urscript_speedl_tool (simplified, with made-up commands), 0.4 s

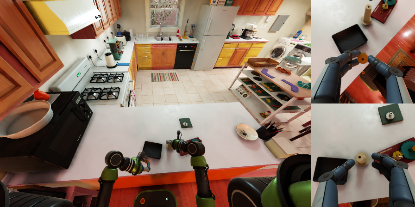R 144 746 331, -1 84 54, 100 3 -2, 39, tips 0 -28 145, 12 28 147, -12 28 147. L -52 730 192, 42 82 39, 69 -2 -72, 15, tips 0 18 145, 12 -14 145, -12 -15 146. Base. Camera 1809, 1 72 69, 100 -1 0

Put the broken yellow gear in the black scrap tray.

right: speedl(in_tool([0.018, 0.091, 0.008, -0.19, -0.30, 0.64]), a=5)
right: rq_move(175)
right: set_thumb([0.000, 0.000, 0.000])
right: set_index([0.000, 0.000, 0.000])
right: set_middle([0.000, 0.000, 0.000])
left: speedl(in_tool([0.001, 0.000, 0.001, 0.00, 0.00, 0.00]), a=5)
left: rq_move(255)
left: set_thumb([0.000, 0.000, 0.000])
left: set_index([0.000, 0.000, 0.000])
left: set_middle([0.000, 0.000, 0.000])
set_base([0.000, 0.000, 0.000])
